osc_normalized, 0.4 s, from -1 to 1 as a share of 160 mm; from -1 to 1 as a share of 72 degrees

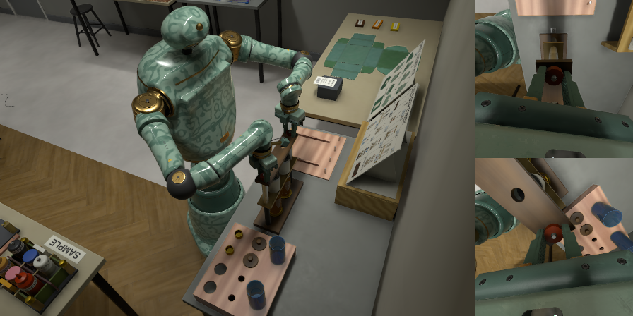R 423 -130 328, 0 0 -100, 92 -39 0, 27. L 396 119 328, 0 1 -100, 99 -13 0, 27. Base. Camera 866 -772 1234, -46 53 -72, 82 56 -11

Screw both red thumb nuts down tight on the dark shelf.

[0.000, 0.000, 0.000, 0.000, 0.000, 0.000, 1.00, 0.000, 0.000, 0.000, 0.000, 0.000, 0.000, 0.27, 0.000, 0.000, 0.000]
